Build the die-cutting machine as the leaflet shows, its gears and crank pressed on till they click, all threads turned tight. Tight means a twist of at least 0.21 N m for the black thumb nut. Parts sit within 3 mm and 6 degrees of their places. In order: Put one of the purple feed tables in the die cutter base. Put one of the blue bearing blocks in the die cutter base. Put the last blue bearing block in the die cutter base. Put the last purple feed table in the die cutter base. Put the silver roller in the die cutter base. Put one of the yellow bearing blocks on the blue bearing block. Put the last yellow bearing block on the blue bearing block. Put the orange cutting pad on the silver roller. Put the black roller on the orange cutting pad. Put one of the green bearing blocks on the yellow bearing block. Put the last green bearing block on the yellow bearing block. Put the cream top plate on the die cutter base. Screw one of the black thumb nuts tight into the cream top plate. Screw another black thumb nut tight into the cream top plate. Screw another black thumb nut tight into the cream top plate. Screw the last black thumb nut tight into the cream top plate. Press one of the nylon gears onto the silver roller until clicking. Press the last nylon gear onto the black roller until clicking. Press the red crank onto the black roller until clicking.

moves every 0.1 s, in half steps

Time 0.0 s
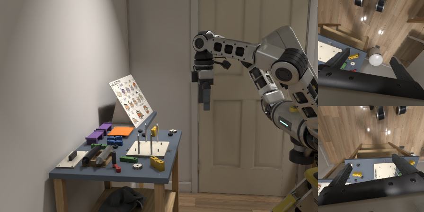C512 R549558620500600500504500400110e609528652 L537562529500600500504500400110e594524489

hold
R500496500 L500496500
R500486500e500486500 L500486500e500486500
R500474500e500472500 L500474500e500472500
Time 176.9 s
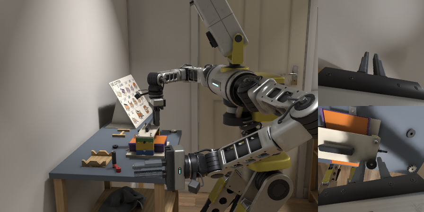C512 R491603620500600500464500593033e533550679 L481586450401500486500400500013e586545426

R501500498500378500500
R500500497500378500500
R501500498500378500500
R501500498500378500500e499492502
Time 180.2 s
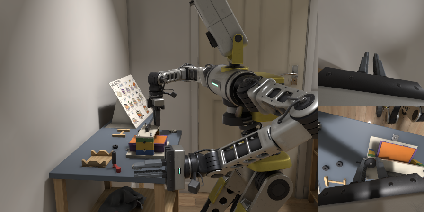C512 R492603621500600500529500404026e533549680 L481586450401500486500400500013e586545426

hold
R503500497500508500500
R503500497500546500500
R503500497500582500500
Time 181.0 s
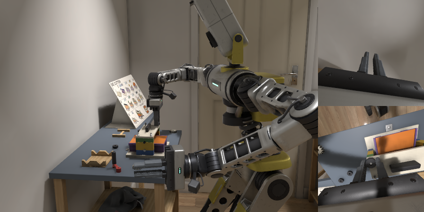C512 R492603621500600500487500401026e533549680 L481586450401500486500400500013e586545426

hold
R502500494500546500500
R502500494500586500500
R501500493500566500500
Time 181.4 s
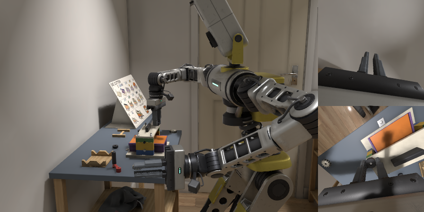C512 R492603621500600500452500412026e533549680 L481586450401500486500400500013e586545426

hold
hold
hold
R501500493498546499500
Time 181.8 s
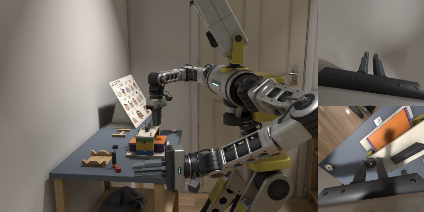C512 R492603621500600500445500416026e533549680 L481586450401500486500400500013e586545426

R501500493498586499500
R499500492500566500500
R499500492499526502500
hold
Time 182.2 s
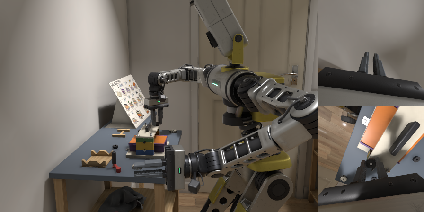C512 R492603621500600501418501443025e533550679 L481586450401500486500400500013e586545426

hold
R498500493497546500500
R498500493497584500500
R497500495497566500500
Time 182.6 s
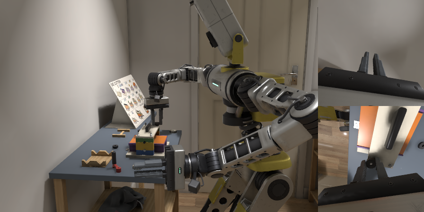C512 R492603620500600501403501476025e533550679 L481586450401500486500400500013e586545426

hold
R497500495499508502500
hold
hold
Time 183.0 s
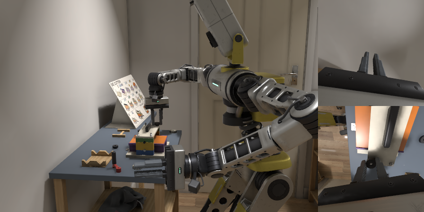C512 R492603620500600500402500482025e533550679 L481586450401500486500400500013e586545426

R497500495499520502500
R497500495499538502500
R497500495499530502500
hold
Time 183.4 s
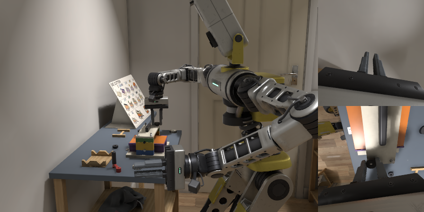C512 R492603620500600501400500498025e533550679 L481586450401500486500400500013e586545426

hold
R497500495499502502525
hold
hold
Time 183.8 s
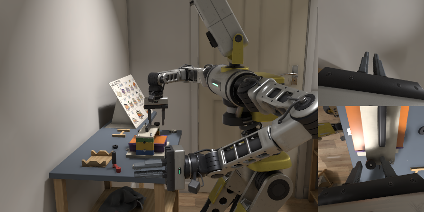C512 R492603620500600500400500499050e533550679 L481586450401500486500400500013e586545426

hold
R499496502
R497478503
R495462509500498500500
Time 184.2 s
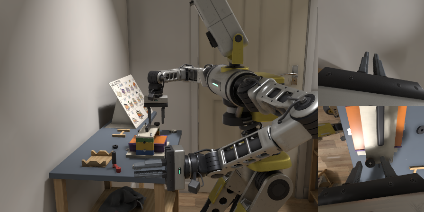C512 R491600620500600500400500499050e533550679 L481586450401500486500400500013e586545426

R483472533500486500500
R469496560500472500500
R463526573498466499500
R463546576500466500500
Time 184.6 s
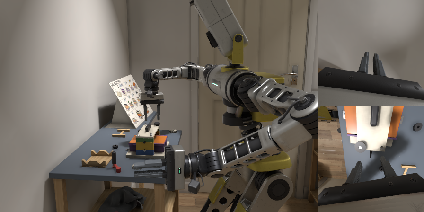C512 R485601633500600499402500480050e538548681 L481586450401500486500400500013e586545426

R463556576500466500500
R462556575502466501500
R463554573502466501500
R464550569502468501500
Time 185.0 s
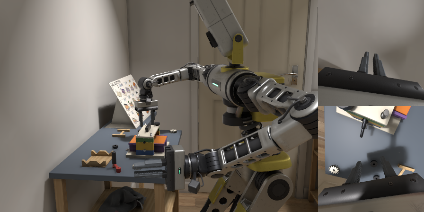C512 R478613649500600500410500456050e541548682 L481586450401500486500400500013e586545426

R472540557500474500500
R481528539500482500500
R489514520502490501500
hold
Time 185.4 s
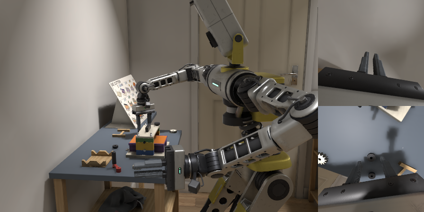C512 R474618656500600500416500446050e540549682 L481586450401500486500400500013e586545426

hold
hold
hold
R500514500
R500530500
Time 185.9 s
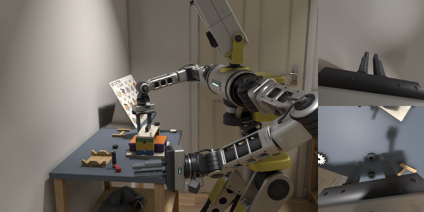C512 R474619656500600500416500446050e540549682 L481586450401500486500400500013e586545426

R499536502
R499534502
R500528500
R500520500
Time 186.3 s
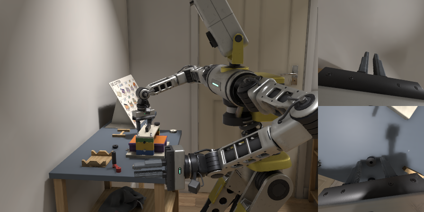C512 R474627656500600500416500446050e538551681 L481586450401500486500400500013e586545426

R500510500
hold
hold
R500500500500500500460
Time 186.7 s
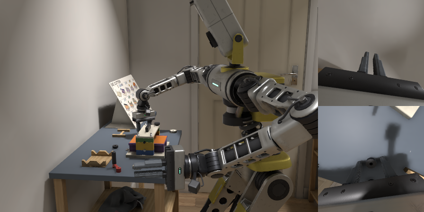C512 R474628656500600500416500446050e538551681 L481586450401500486500400500013e586545426

R500500500500500500460
R500500500500500500462
hold
R500496500
R500478500
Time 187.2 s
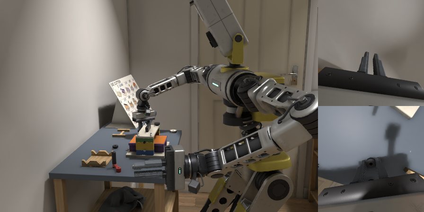C512 R474628656500600500416500446026e538551681 L481586450401500486500400500013e586545426

R500454497
R502428491500494500500
R504410483500488500500
R507404467500476500500
